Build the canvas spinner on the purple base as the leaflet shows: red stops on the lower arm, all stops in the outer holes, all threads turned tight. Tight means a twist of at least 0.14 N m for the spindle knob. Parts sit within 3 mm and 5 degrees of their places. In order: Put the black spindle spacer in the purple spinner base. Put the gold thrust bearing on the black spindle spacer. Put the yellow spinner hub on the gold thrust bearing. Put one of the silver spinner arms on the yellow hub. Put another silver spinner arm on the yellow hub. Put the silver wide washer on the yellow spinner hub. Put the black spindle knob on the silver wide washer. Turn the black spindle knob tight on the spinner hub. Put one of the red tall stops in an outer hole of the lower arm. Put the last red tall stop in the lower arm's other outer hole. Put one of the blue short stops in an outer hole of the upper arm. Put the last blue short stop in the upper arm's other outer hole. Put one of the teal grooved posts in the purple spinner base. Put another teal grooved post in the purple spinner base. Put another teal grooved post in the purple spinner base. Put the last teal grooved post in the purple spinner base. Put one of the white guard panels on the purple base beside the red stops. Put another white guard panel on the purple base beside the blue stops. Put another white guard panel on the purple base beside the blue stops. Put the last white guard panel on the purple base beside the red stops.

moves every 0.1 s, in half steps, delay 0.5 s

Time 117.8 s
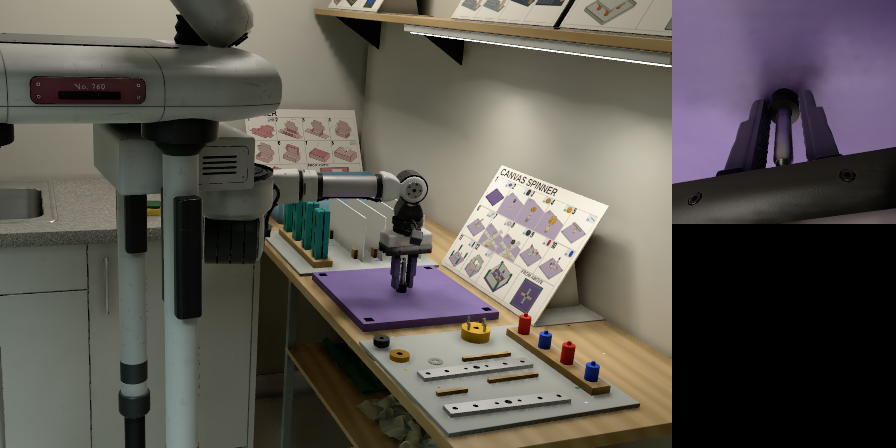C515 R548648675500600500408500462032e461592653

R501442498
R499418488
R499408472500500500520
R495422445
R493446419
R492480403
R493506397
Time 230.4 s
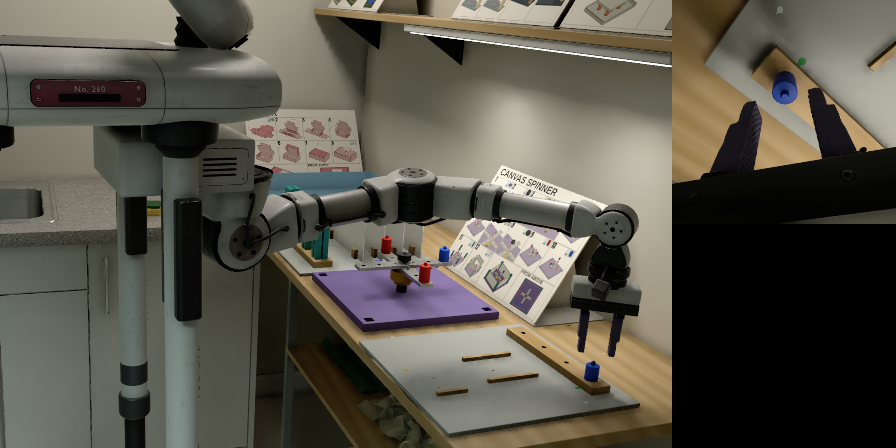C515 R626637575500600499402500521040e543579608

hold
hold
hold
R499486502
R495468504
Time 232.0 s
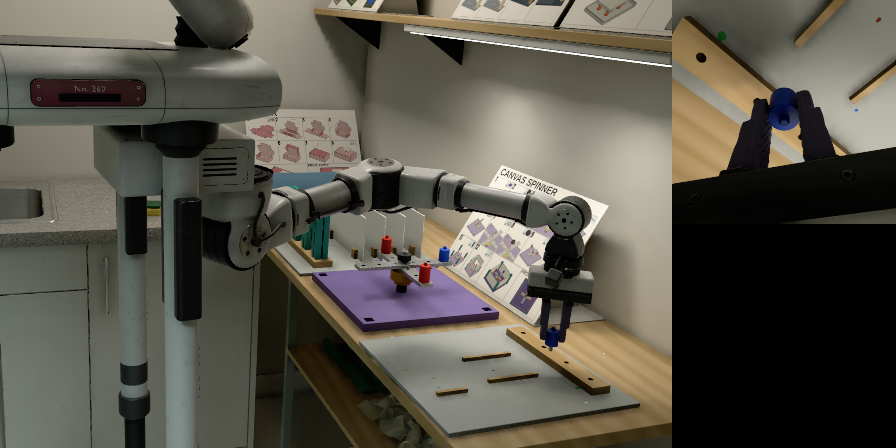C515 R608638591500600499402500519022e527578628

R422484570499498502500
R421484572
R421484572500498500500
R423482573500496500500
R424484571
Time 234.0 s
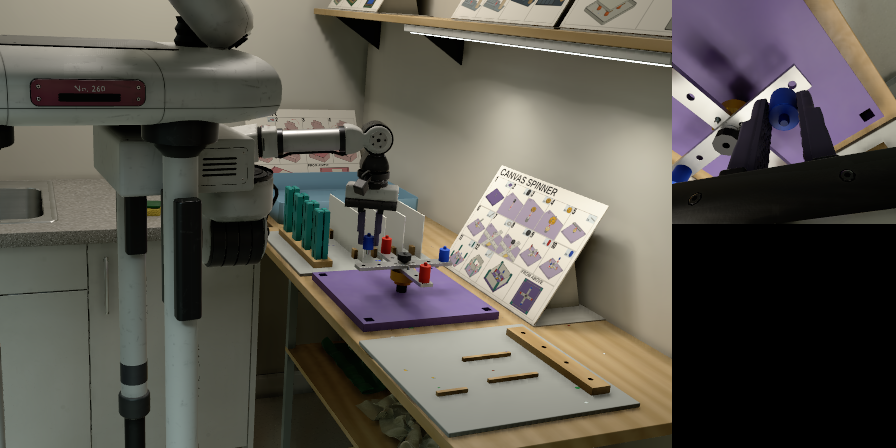C515 R526621665500600499401500511022e439573648

R501514498
R501526498
R501530498
R501528498
R500520500
R500514500
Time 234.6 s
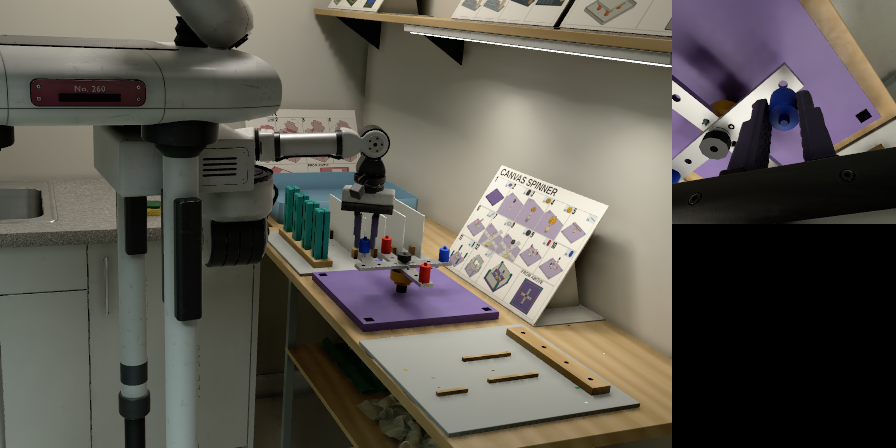C515 R525623666500600499401500511022e438574648

hold
R500502500
hold
hold
R500500500500500500514
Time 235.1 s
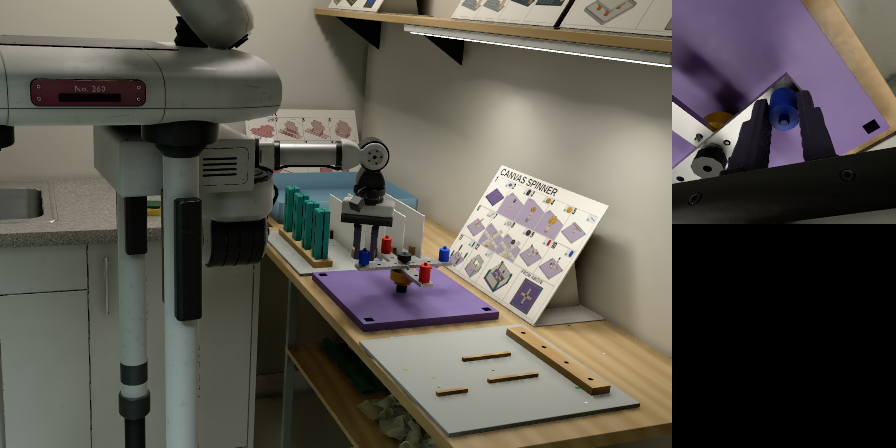C515 R525630666500600499401500511022e438577648

hold
hold
hold
hold
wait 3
R497478496500488500500
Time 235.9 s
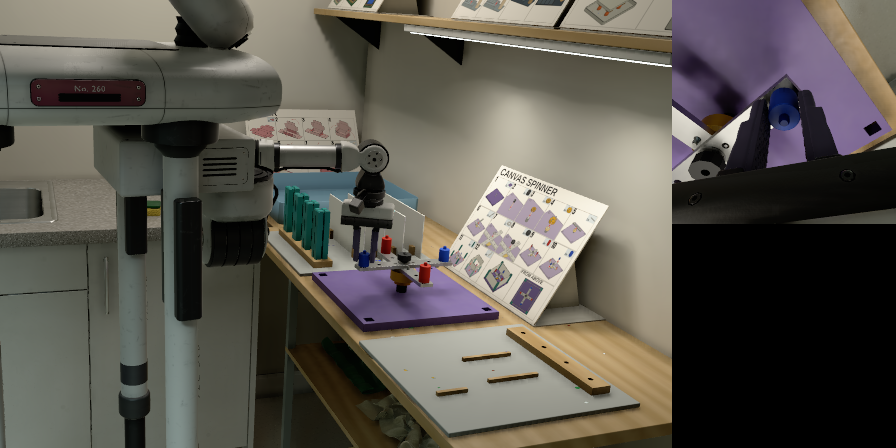C515 R525631666500600499401500511025e437577648

R495456493500478500512
R489448483500470500500
R484450471500464500500
R478454464500460500500
R476456460500462500500
R479462462500466500500
R482470470500472500500
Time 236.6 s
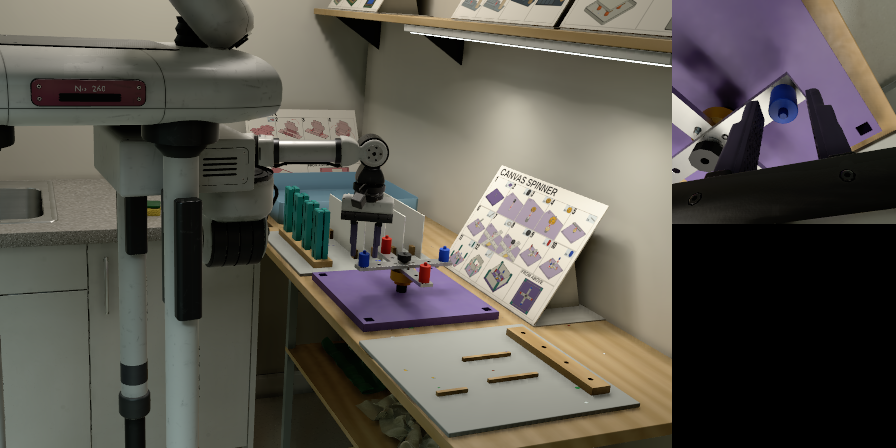C515 R524627665500600499400500503036e437575648

R489482483497484501500
hold
R501500498500500500500
hold
R500500500
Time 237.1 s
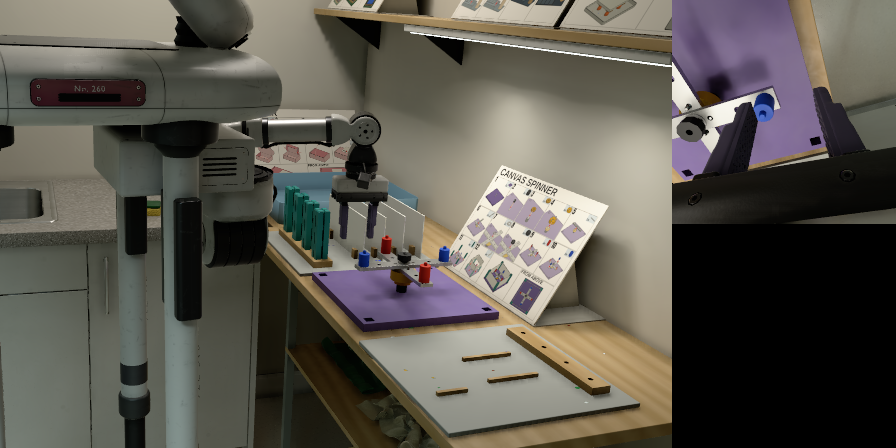C515 R519614656500600500405500469048e431566644

hold
hold
hold
R499500502
hold
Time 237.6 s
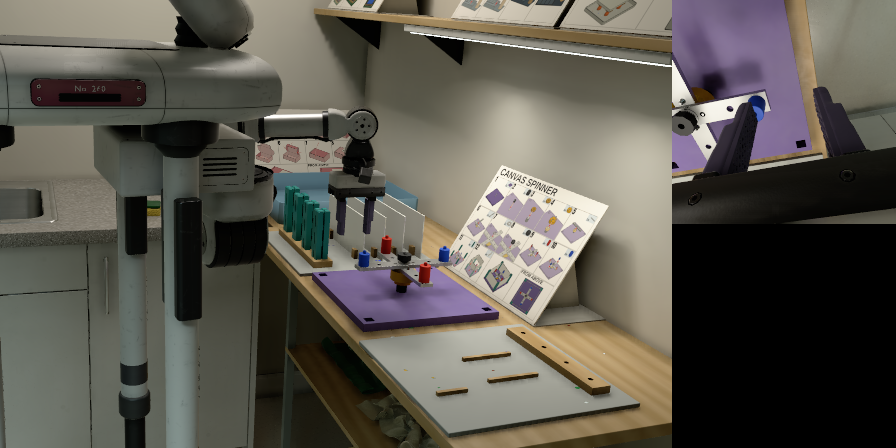C515 R518612653500600499407500462048e429564642

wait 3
B501503500
B501507500
B502512500
B502516500
B503519500
B504522500
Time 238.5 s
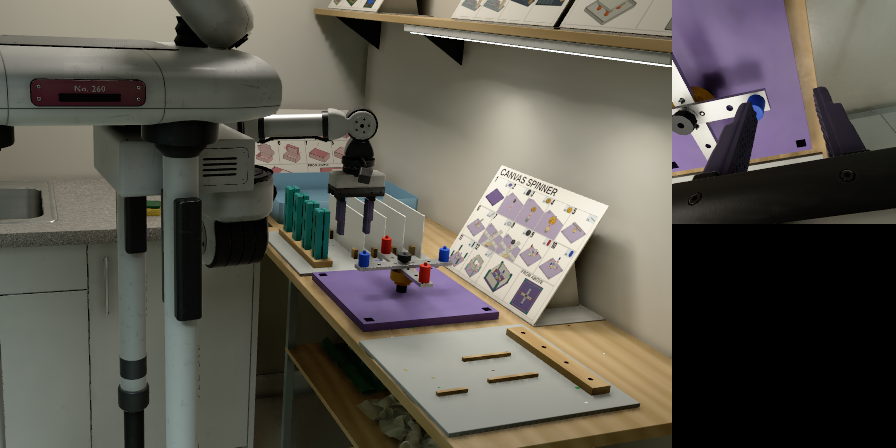C515 R518612654500600499407500462048e429564642

B505526500
B505529500
B505532500
B506535500
B506537500
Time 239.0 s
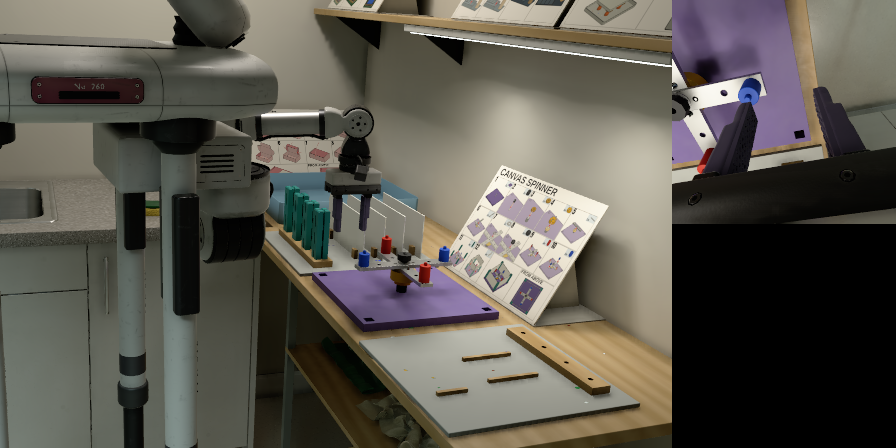C515 R515612660500600499407500462048e427564649

B506539500
B507541500
R500500500 B507542500
B507543500
B508544500
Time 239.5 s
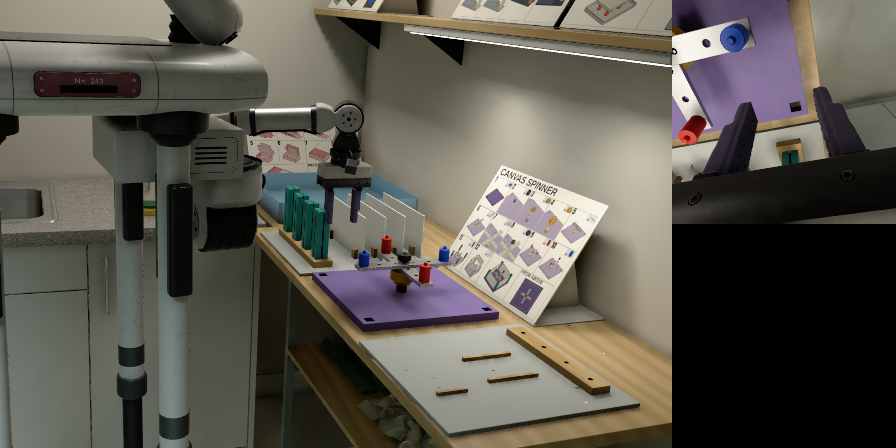C515 R511612676500600499407500462048e422564665

B508545499
B508545499
B507544500
B507543501
B507543500
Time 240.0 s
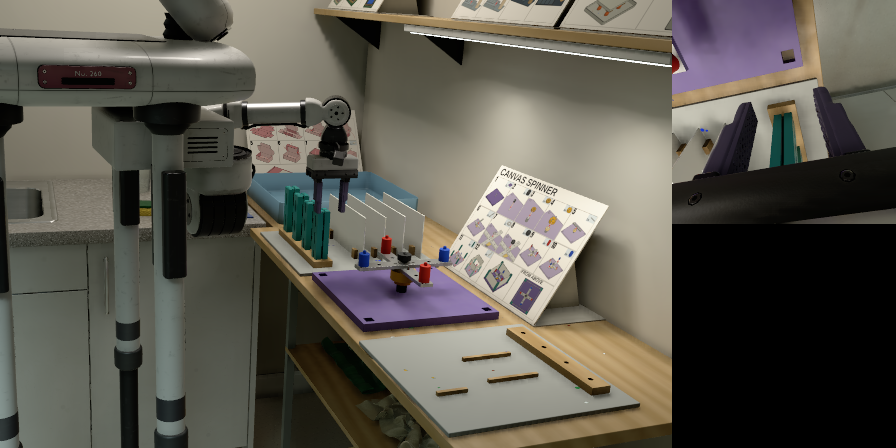C515 R504612698500600499407500462048e416564686

B507542500
B507540500
B506537500
B506535500
B506533500
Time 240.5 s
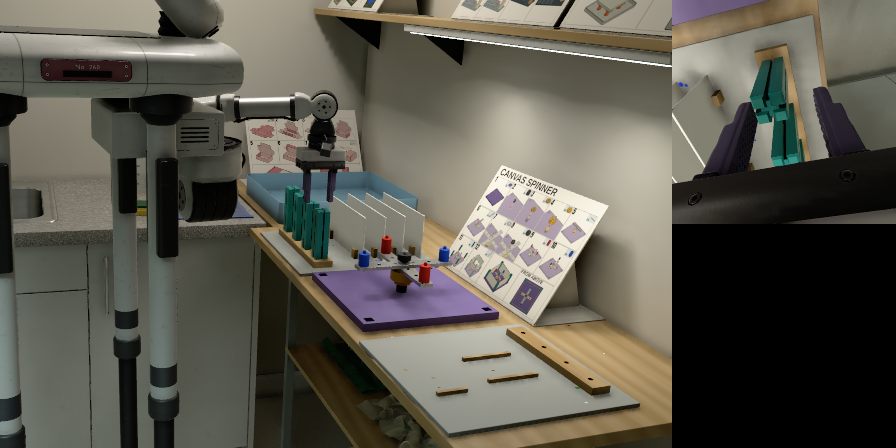C515 R497612721500600499407500462048e408564709

B505530500
B504527500
B504524500
B504520500
B503517500
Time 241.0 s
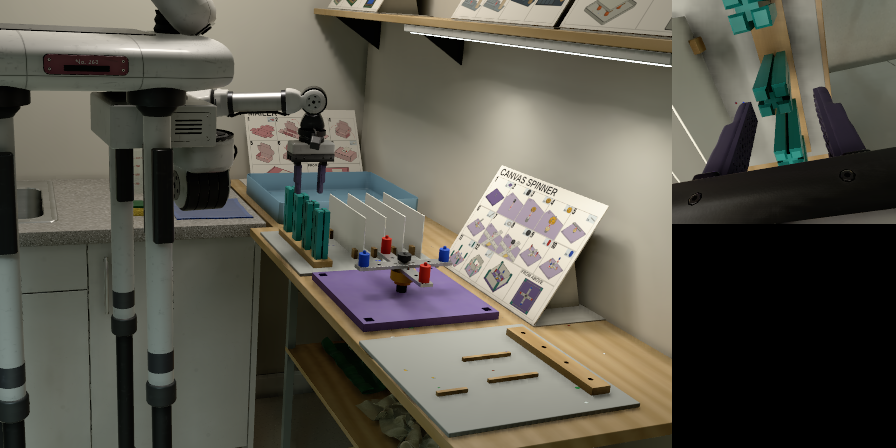C515 R491612739500600499407500463048e402564730

B502513500
B501509500
B501505500
hold
hold
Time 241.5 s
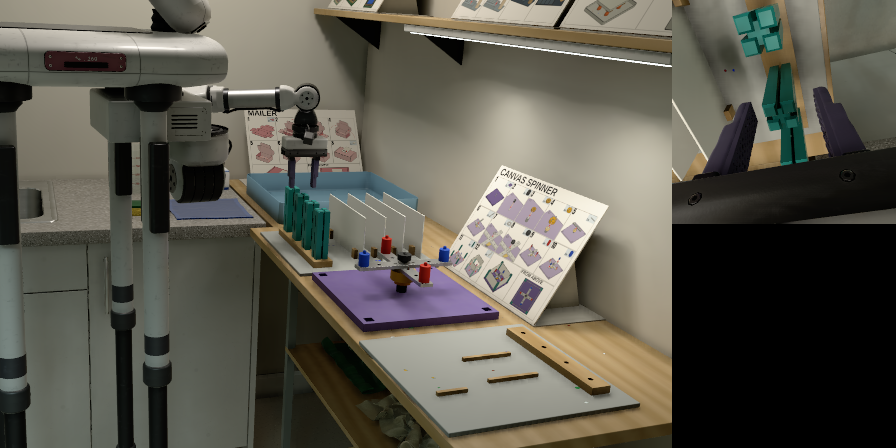C515 R486612755500600499407500462048e398564744

hold
hold
hold
R503508504
R505516507
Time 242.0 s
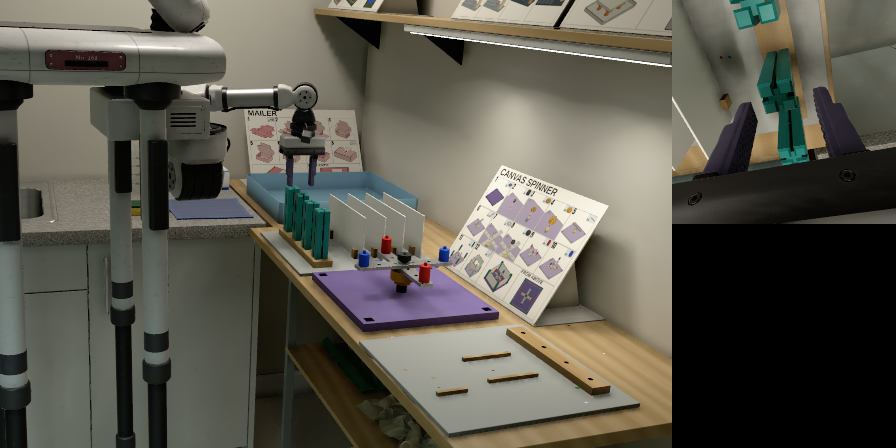C515 R485612759500600499407500462048e396564748

R506518510500502500500
R504520509
R502530505
R502540501
R500544500
